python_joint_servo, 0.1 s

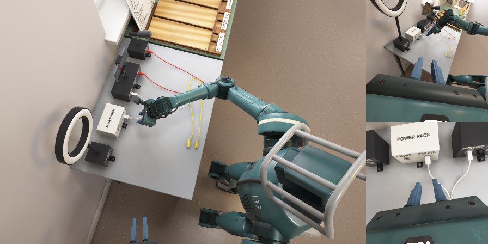R joints 58 36 -53 90 -134 80 34, 611 -207 891, 51 6 -86, 13 -99 1, 29. L joints 62 68 -38 108 -60 67 -34, 465 208 1112, 30 -81 -50, -94 -35 0, 22. Torso joints 353. Base. Camera 381 148 1985, 3 -33 -94, -97 -24 5
right.servo_j([1.007, 0.634, -0.919, 1.576, -2.339, 1.394, 0.587])
right.gripper.move(0.029)
left.servo_j([1.076, 1.184, -0.663, 1.879, -1.042, 1.162, -0.598])
left.gripper.move(0.022)
torso.move(0.353)
base.move(0.000, 0.000, 0.000)

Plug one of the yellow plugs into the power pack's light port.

right.servo_j([0.963, 0.723, -0.875, 1.727, -2.234, 1.410, 0.459])
right.gripper.move(0.032)
